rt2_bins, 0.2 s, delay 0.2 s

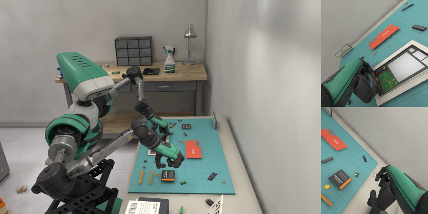R 541 -358 137, 0 0 -100, 98 18 0, 16, tips 17 25 106, 17 69 107, 6 43 74, -10 40 66, -22 39 60. L 478 76 14, -1 -1 -100, -100 0 1, 0, tips 18 -35 107, 19 -54 108, 7 -44 63, -10 -42 56, -22 -41 51. Base. Camera 583 -1165 752, -8 91 -40, 100 6 -4

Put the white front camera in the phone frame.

0 128 128 128 128 128 128 213 128 128 128 128 128 128 128 128 128 128 128 128 128 128 128 128 128 127 128 128 128 254 128 128 128 128 128 128 128 128 128 128 128 128 128 128 128 128 128 128
